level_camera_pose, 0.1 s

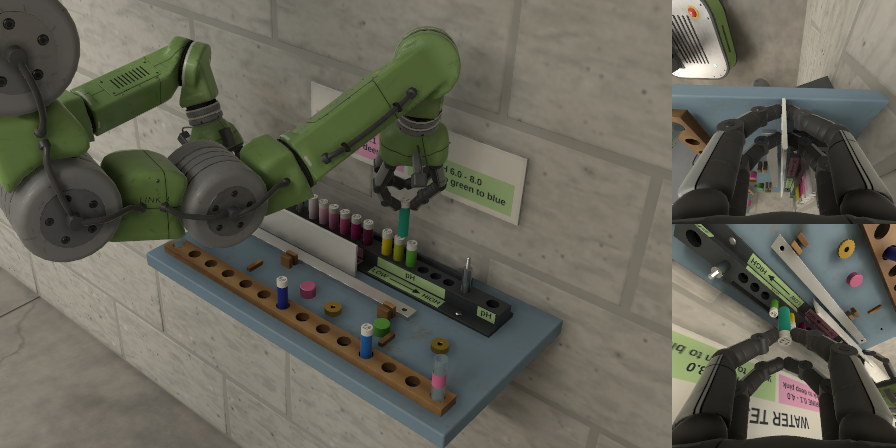R 104 605 1029, -3 93 36, -100 -1 -5, 10, tips 19 -12 147, 18 14 147, -18 5 144, -18 -7 143. L -174 745 1231, 28 93 -24, 66 0 75, 0, tips 18 6 146, 18 -8 146, -18 -7 146, -18 6 146. Base. Camera 770, 0 54 84, 100 -1 0
R526651507497593536400499495010t500500500i500500500m500500500r500500500 L457686558528593476566500575000t500500500i500500500m500500500r500500500 B500500500

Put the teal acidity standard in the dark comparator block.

R534656510498593536400500494000t500512494i500482492m500491496r500508496 L457686558528593475566500575000t500481490i500526485m500527483r500472482
